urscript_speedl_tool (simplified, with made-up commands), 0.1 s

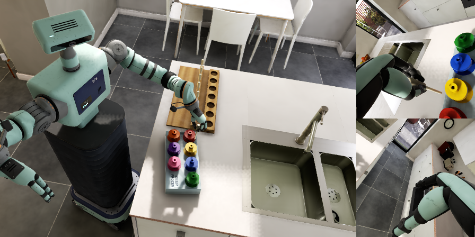R -317 657 289, 0 100 0, 89 0 -46, 81, tips 13 -10 103, 18 89 104, 3 90 105. L 159 948 722, 2 100 1, -81 1 58, 5, tips 13 -30 104, 20 -46 105, 5 -49 105. Base. Camera 1160, 6 77 63, 100 -8 0

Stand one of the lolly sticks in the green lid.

right: speedl(in_tool([0.000, 0.000, 0.000, 0.00, 0.00, 0.00]), a=5)
right: rq_move(0)
right: set_thumb([0.000, 0.000, 0.000])
right: set_index([0.000, 0.000, 0.000])
right: set_middle([0.000, 0.000, 0.000])
left: speedl(in_tool([0.192, -0.124, -0.009, 0.00, -0.04, 0.23]), a=5)
left: rq_move(255)
left: set_thumb([-0.009, 0.008, -0.001])
left: set_index([0.000, 0.000, 0.000])
left: set_middle([0.000, 0.000, 0.000])
set_base([0.000, 0.000, 0.00])
